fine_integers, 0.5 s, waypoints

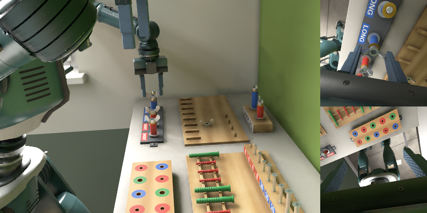R 349 -50 1229, 0 0 -100, 0 -100 0, 110. L 260 427 954, 0 0 -100, 96 29 0, 46. Base. Camera 512 -681 1333, -19 92 -36, 98 18 -7
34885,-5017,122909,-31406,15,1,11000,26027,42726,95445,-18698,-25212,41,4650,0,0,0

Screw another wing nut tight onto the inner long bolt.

34898,-4994,122896,-31408,14,2,11000,26069,42817,95429,-29277,-11376,-85,3650,5,1,0
